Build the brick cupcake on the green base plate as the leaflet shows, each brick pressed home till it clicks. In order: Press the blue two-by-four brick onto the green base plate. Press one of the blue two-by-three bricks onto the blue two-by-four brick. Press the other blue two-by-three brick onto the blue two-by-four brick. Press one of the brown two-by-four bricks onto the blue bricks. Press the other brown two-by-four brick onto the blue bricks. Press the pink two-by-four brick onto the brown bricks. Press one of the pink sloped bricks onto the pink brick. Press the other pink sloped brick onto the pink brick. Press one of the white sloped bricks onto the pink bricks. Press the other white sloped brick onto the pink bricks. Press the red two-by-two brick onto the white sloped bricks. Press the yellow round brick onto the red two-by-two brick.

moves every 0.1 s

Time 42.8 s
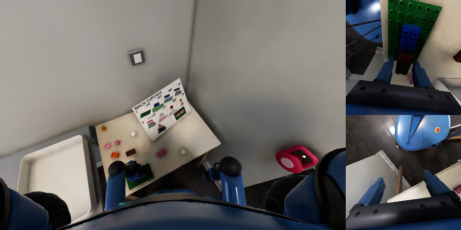C555 R553686284500600500400500495094e553642205 L455712298530594516454500589045e452647210

L500488500
L498478502
L489476513498501504500
L478479526496501508500
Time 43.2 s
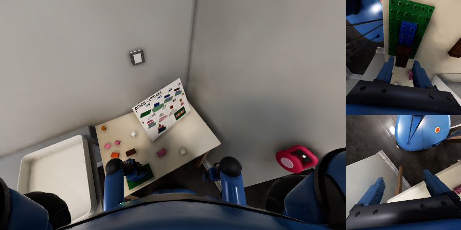C555 R553687284500600500400500495094e552642205 L452705300528595515455500589045e451648213

L471493535495501509500
L467507539494500510500
L466515540494500510500
L467518538495501510500
